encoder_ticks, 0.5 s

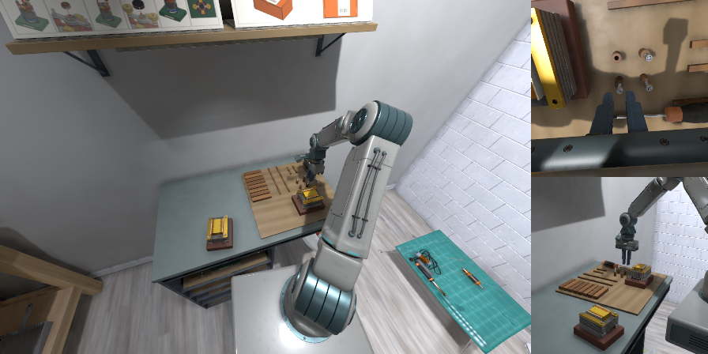R joints 38 45 24 96 -24 44 -100, 569 -191 81, 0 0 -100, 99 13 0, 14. Torso joints 587. Base. Camera 2 136 748, 67 -11 -73, -17 -99 0
2476,2558,2319,3145,1777,2545,908,14,587,0,0,2048

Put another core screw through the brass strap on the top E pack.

2467,2580,2308,3144,1768,2523,920,19,587,0,0,2048
